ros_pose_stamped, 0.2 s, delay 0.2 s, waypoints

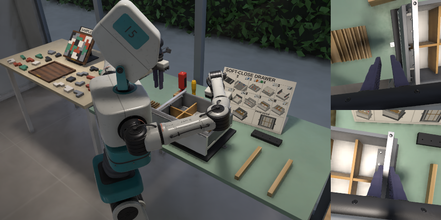R 559 36 160, 26 16 -95, 50 -86 -1, 14. L 330 359 213, 0 0 -100, 50 -87 0, 24. Base. Camera -115 -1039 1027, 27 79 -56, 94 -35 -4
right_pose: {position: {x: 0.5591, y: 0.0362, z: 0.1604}, orientation: {x: -0.954, y: -0.257, z: -0.148, w: 0.043}}
right_gripper: {position: 0.0142}
left_pose: {position: {x: 0.3303, y: 0.3595, z: 0.2128}, orientation: {x: 0.966, y: 0.258, z: -0.001, w: 0.000}}
left_gripper: {position: 0.0243}
base: {forward: 0.0000, left: 0.0000, turn_left: 0.000}

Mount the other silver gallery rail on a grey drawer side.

right_pose: {position: {x: 0.5612, y: 0.0300, z: 0.1563}, orientation: {x: -0.953, y: -0.263, z: -0.144, w: 0.039}}
right_gripper: {position: 0.0000}
left_pose: {position: {x: 0.3320, y: 0.3589, z: 0.2131}, orientation: {x: 0.967, y: 0.253, z: 0.004, w: -0.001}}
